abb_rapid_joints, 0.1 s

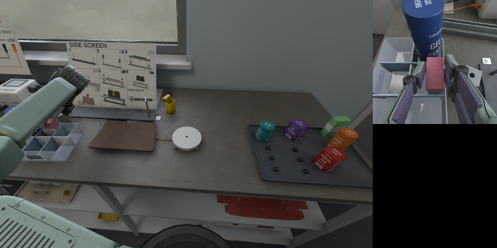R joints -80 100 91 85 128 93 -93, 688 529 97, 1 75 -66, 100 -1 0, 31. Torso joints 556. Base. Head 0 44. Camera 238 0 509, 72 0 -69, 0 -100 0
MoveAbsJ [-79.6,100.1,91.2,84.7,128.1,93.1,-93.4], vmax, fine, tool0;
g_MoveTo 30.7;
Set_torso [555.7];
Set_base [0.0,0.0,0.0];
Set_head [0.0,43.9];

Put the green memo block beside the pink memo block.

MoveAbsJ [-79.5,101.2,90.3,84.3,127.1,93.8,-92.5], vmax, fine, tool0;
Set_base [-0.1,-0.2,0.0];
